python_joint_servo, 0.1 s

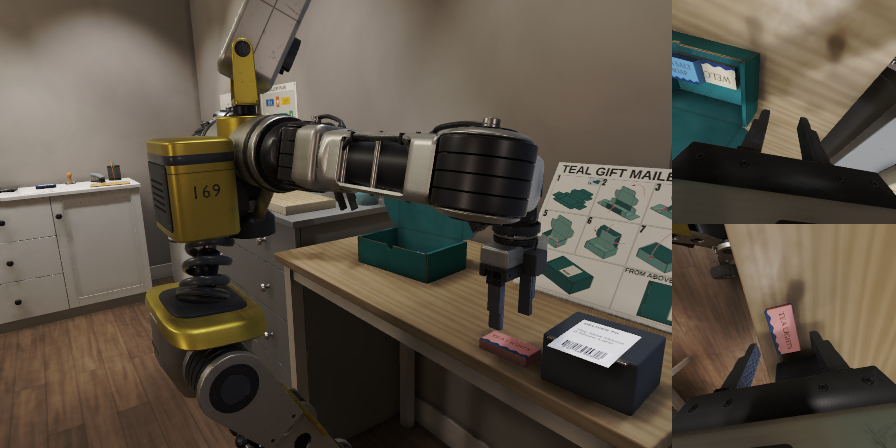R joints 79 91 -91 124 -96 80 -61, 312 -380 69, 0 0 -100, 100 7 0, 70. L joints 111 66 -113 119 -92 69 -121, 428 254 140, 25 -11 -96, -8 99 -13, 40. Torso joints 358. Base. Camera -278 -805 386, 52 83 -23, 84 -54 -4
right.servo_j([1.382, 1.590, -1.582, 2.164, -1.680, 1.399, -1.063])
right.gripper.move(0.070)
left.servo_j([1.942, 1.153, -1.973, 2.082, -1.607, 1.203, -2.116])
left.gripper.move(0.040)
torso.move(0.358)
base.move(0.000, 0.000, 0.000)

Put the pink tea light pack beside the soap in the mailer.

right.servo_j([1.339, 1.584, -1.612, 2.147, -1.718, 1.336, -1.067])
left.servo_j([1.943, 1.154, -1.973, 2.083, -1.608, 1.204, -2.115])
